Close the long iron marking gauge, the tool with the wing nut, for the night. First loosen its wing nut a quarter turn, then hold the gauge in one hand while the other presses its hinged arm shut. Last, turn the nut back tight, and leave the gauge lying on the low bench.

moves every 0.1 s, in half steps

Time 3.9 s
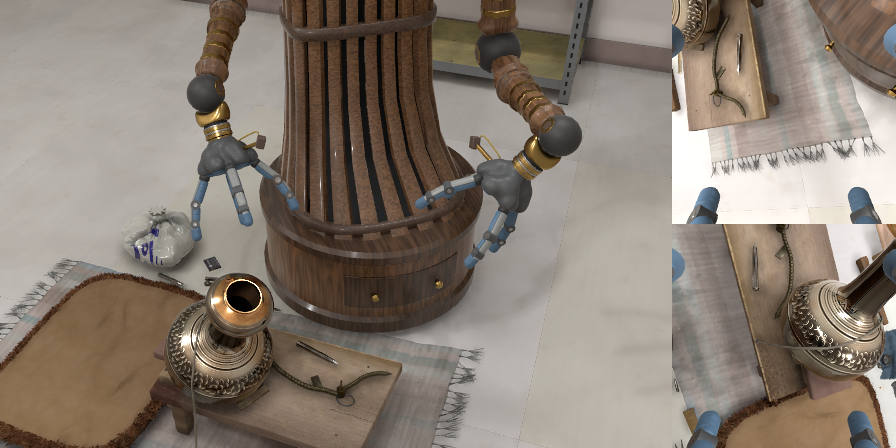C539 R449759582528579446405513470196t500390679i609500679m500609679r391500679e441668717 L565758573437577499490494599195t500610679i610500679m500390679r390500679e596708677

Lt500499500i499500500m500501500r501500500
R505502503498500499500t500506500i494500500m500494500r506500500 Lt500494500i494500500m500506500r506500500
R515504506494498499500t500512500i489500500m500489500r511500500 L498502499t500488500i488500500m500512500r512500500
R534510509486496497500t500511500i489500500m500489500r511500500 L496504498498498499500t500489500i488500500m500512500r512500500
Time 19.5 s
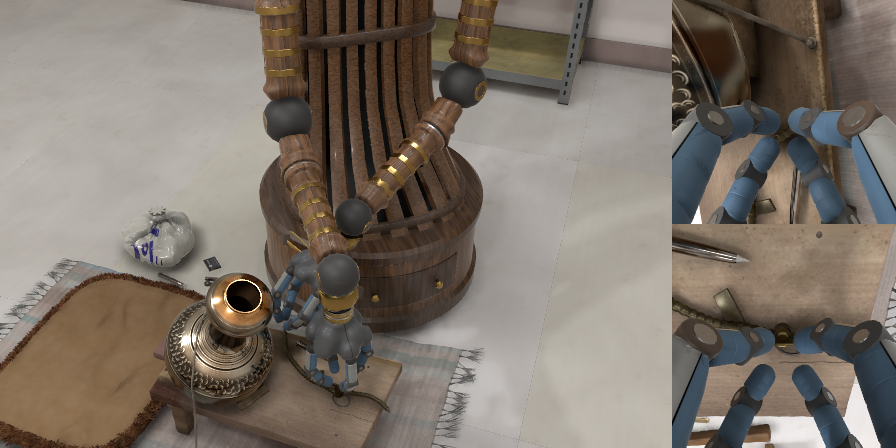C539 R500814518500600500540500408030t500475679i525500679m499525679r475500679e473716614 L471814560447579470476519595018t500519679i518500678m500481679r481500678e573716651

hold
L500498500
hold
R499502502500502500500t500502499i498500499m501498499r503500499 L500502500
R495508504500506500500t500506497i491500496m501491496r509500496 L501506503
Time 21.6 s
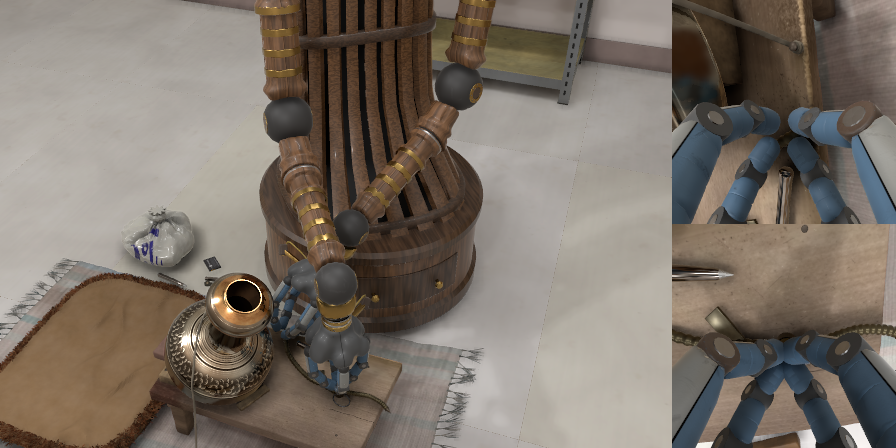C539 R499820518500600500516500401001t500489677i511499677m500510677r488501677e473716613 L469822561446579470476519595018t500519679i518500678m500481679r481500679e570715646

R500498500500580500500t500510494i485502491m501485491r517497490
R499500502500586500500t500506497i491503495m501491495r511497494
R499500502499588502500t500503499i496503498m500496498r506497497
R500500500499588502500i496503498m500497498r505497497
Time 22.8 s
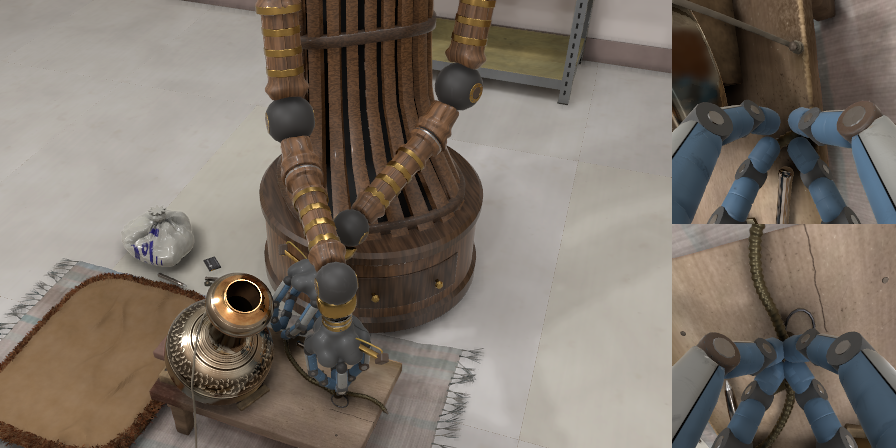C539 R499819518500600500401500486004t500488678i512498678m500511677r487502678e474716613 L469822561446579470476519595018t500519679i518500678m500481679r481500679e570715646

hold
Rt500504498
Rr507494497 Lr500501501
R499500502500498500500t500502499i497503499m500497499r503497499
R499500502500492500500t500499500i499500500m500499500r501500500
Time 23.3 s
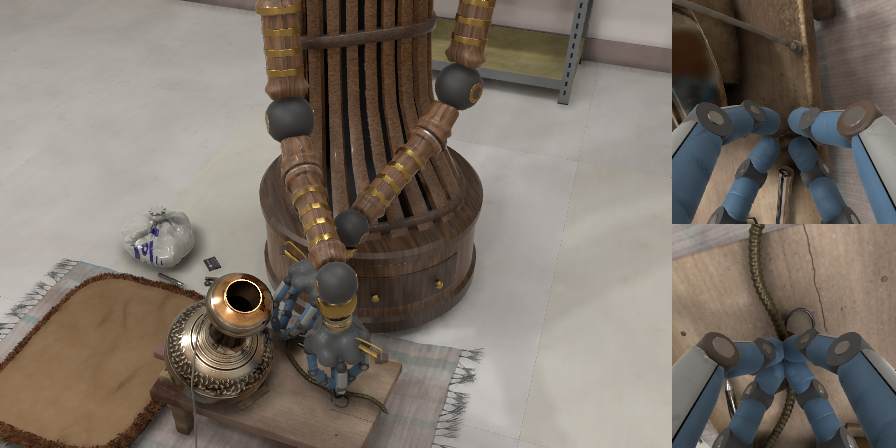C539 R499819518500600500401500486004t500488678i513498678m500512678r487502679e474716614 L469822561446579470476519595019t500519679i518500678m500481679r481500680e570715646

R501500503500488500500i501500500m500501500r499500500 L502496501t500505500i506500501m500495500r495500500
R501500503500488500500t500499500i502500500m500502500r498500500 L504492505t500506500m500494500r493500500
R501492503500492500500t500498499i503500499m500502499r497500499 L508484506r495500499
R499478502t500497500i503500500m500503500r497500500 L513474509i503500500
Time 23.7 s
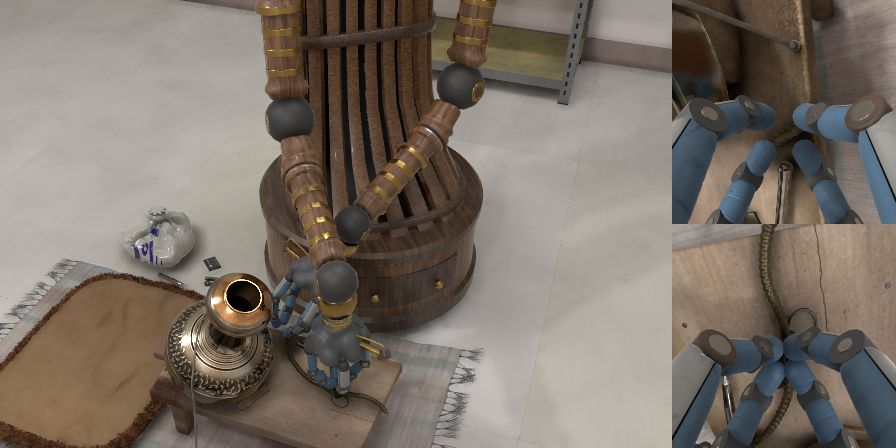C539 R499818519500600500402500479009t500485678i515498678m500514677r485502678e474716614 L470820562446579470476519595029t500525679i524500679m500476679r475500679e571715649

R501458503497500501500t500491500i509501500m500509500r492499500 L518468512
R502438508492500502500t500489501i511502501m500512501r489498501 L524466519
R506424514488500505500 L525462522
R509418521482500509500i506501501 L525462525499500502500
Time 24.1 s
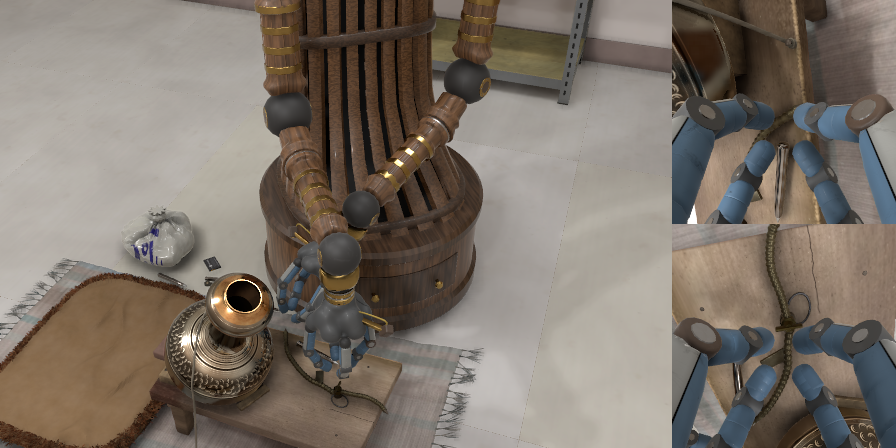C539 R500804520498600493402496479031t500474679i525500679m501525678r475501679e473717622 L475812566446579470476519595030t500525679i525500679m500475679r475500679e576717658

R513424527476498510500 L526466527
R513432532474500511500m500502501 L525468529
R510446528476500510500 L521474525
R509464521482500509500 L517482520
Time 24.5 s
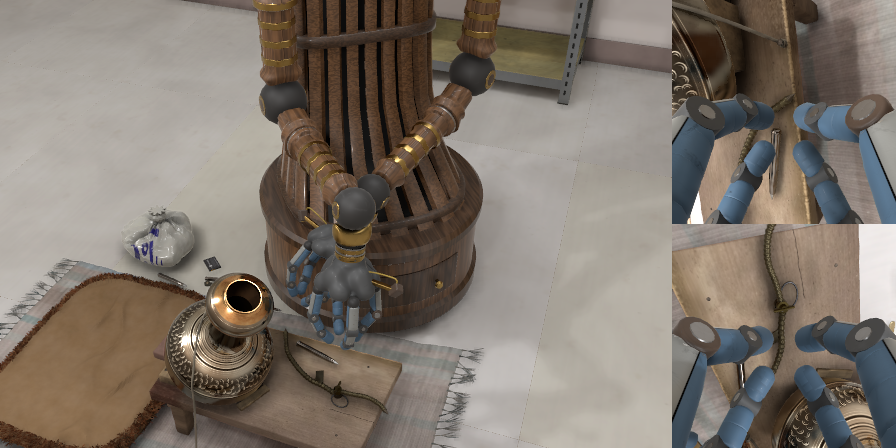C539 R502790526491596475403485481034t500474679i527500679m501527679r473501679e469718638 L481805572446579470476520595030t500525679i525500679m500475679r475500679e581718669

R507480513487500507500 L510490512
R503492506
hold
hold
L501498503
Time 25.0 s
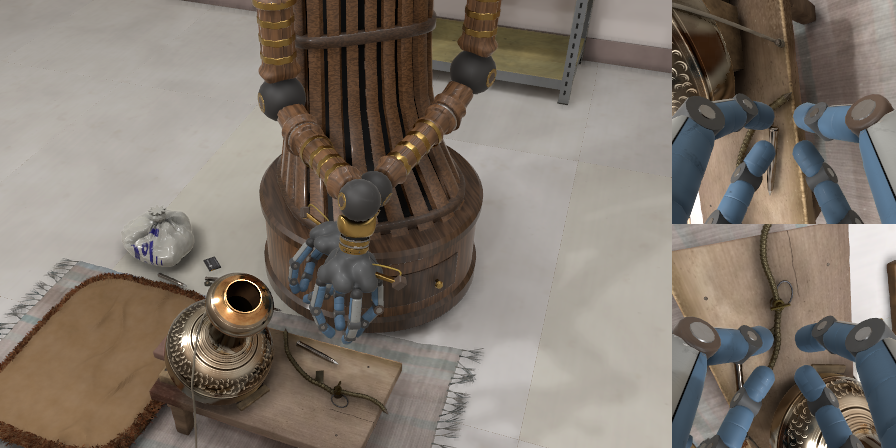C539 R503789527488595471403483481034t500474679i527500679m501527679r473501679e468718642 L481805573446579470476519595030t500525679i525500679m500475679r475500679e582718671

hold
hold
L500500500
hold
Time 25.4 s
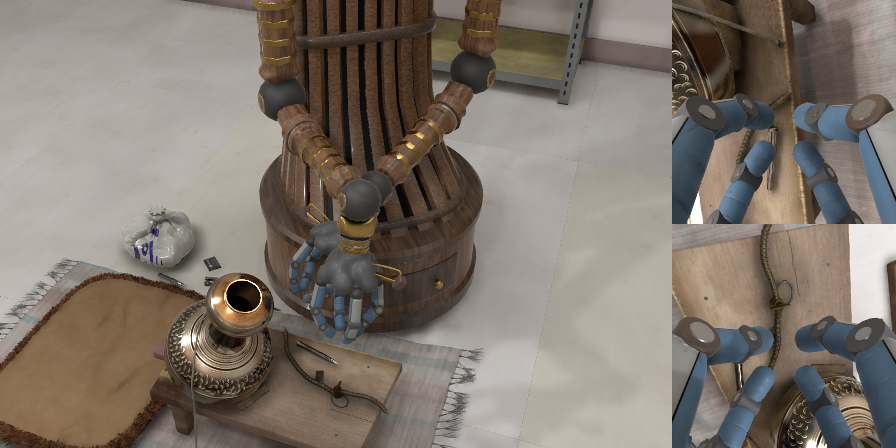C539 R503789527488595472403483481034t500474679i527500679m501527679r473501679e468718642 L482805573446579470476519595030t500525679i525500679m500475679r475500679e582718671

hold
hold
hold
hold
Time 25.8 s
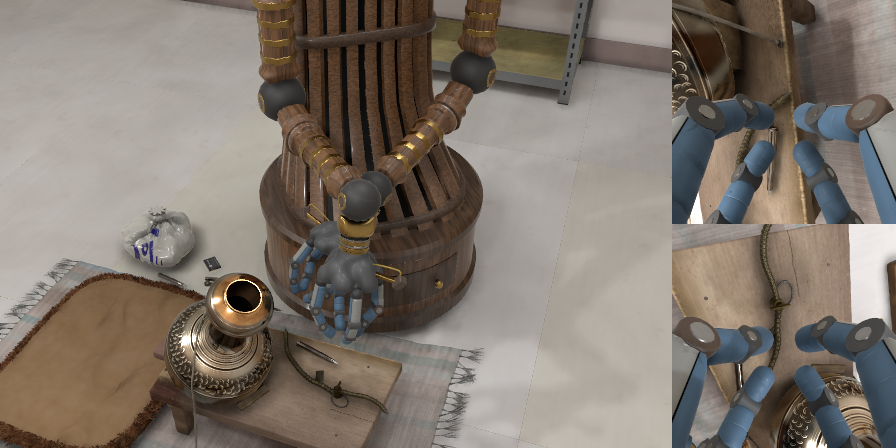C539 R503789527488595472403483481034t500474679i527500679m501527679r473501679e468718642 L482805573446579470476519595030t500525679i525500679m500475679r475500679e582718671

done
